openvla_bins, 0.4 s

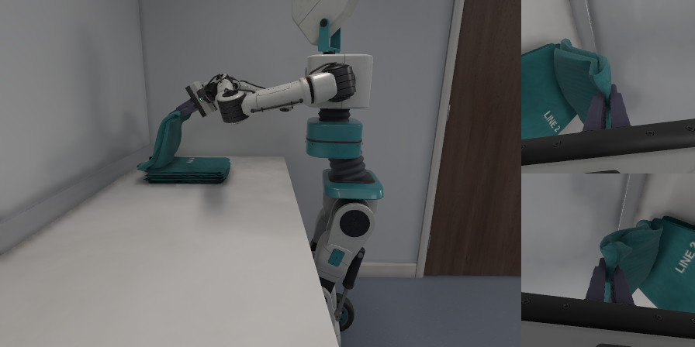R -350 -275 1500, -84 53 -12, 50 84 22, 9. L -352 -234 1346, -84 39 37, -49 -84 -22, 8. Base. Camera 399, 1 -97 -26

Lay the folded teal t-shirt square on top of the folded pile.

149 148 133 128 128 128 11 149 148 133 128 128 128 10 128 128 128
